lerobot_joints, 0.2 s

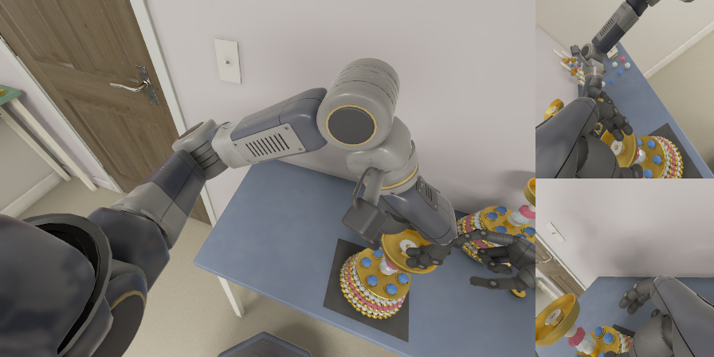R joints 94 71 -98 90 143 -66 -15, 399 -267 189, -24 88 -41, 97 26 0, 57, tips 15 11 124, 24 83 125, 7 83 125, -10 40 66, -21 39 60. L joints 6 79 -55 106 84 -89 5, 309 -96 292, 0 0 -100, 0 100 0, 38, tips 16 -20 125, 24 -73 126, 6 -73 125, -10 -41 66, -22 -39 59. Torso joints 590. Base. Camera 105 27 627, 60 23 -76, 36 -93 0
{"right_j1.pos": 94.2, "right_j2.pos": 70.8, "right_j3.pos": -98.1, "right_j4.pos": 89.6, "right_j5.pos": 143.3, "right_j6.pos": -66.1, "right_j7.pos": -15.4, "right_grip.pos": 59, "right_thumb_x.pos": 15.3, "right_thumb_y.pos": 10.7, "right_thumb_z.pos": 124.3, "right_index_x.pos": 23.6, "right_index_y.pos": 82.6, "right_index_z.pos": 125.3, "right_middle_x.pos": 6.6, "right_middle_y.pos": 82.8, "right_middle_z.pos": 125.3, "right_ring_x.pos": -10.0, "right_ring_y.pos": 40.1, "right_ring_z.pos": 65.9, "right_little_x.pos": -21.4, "right_little_y.pos": 38.8, "right_little_z.pos": 59.8, "left_j1.pos": 5.9, "left_j2.pos": 79.0, "left_j3.pos": -55.3, "left_j4.pos": 106.4, "left_j5.pos": 84.3, "left_j6.pos": -89.4, "left_j7.pos": 5.2, "left_grip.pos": 40, "left_thumb_x.pos": 15.6, "left_thumb_y.pos": -20.4, "left_thumb_z.pos": 124.7, "left_index_x.pos": 23.7, "left_index_y.pos": -73.4, "left_index_z.pos": 125.8, "left_middle_x.pos": 6.4, "left_middle_y.pos": -73.3, "left_middle_z.pos": 125.5, "left_ring_x.pos": -10.1, "left_ring_y.pos": -40.5, "left_ring_z.pos": 65.8, "left_little_x.pos": -21.7, "left_little_y.pos": -39.4, "left_little_z.pos": 59.5, "t1.pos": 590.0, "forward.pos": 0.0, "left.pos": 0.0, "turn_left.pos": 0.0}

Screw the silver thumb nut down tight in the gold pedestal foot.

{"right_j1.pos": 94.2, "right_j2.pos": 70.8, "right_j3.pos": -98.1, "right_j4.pos": 89.6, "right_j5.pos": 143.3, "right_j6.pos": -66.1, "right_j7.pos": -15.4, "right_grip.pos": 59, "right_thumb_x.pos": 15.4, "right_thumb_y.pos": 10.3, "right_thumb_z.pos": 124.3, "right_index_x.pos": 23.6, "right_index_y.pos": 82.6, "right_index_z.pos": 125.4, "right_middle_x.pos": 7.1, "right_middle_y.pos": 82.8, "right_middle_z.pos": 125.2, "right_ring_x.pos": -10.0, "right_ring_y.pos": 40.1, "right_ring_z.pos": 65.8, "right_little_x.pos": -21.2, "right_little_y.pos": 38.8, "right_little_z.pos": 59.9, "left_j1.pos": 2.6, "left_j2.pos": 77.0, "left_j3.pos": -58.0, "left_j4.pos": 98.4, "left_j5.pos": 80.5, "left_j6.pos": -85.8, "left_j7.pos": -0.8, "left_grip.pos": 40, "left_thumb_x.pos": 15.4, "left_thumb_y.pos": -20.5, "left_thumb_z.pos": 124.7, "left_index_x.pos": 23.7, "left_index_y.pos": -73.3, "left_index_z.pos": 125.8, "left_middle_x.pos": 6.0, "left_middle_y.pos": -73.9, "left_middle_z.pos": 125.0, "left_ring_x.pos": -10.1, "left_ring_y.pos": -40.5, "left_ring_z.pos": 65.7, "left_little_x.pos": -21.5, "left_little_y.pos": -38.8, "left_little_z.pos": 58.9, "t1.pos": 590.0, "forward.pos": 0.1, "left.pos": 0.0, "turn_left.pos": 0.0}
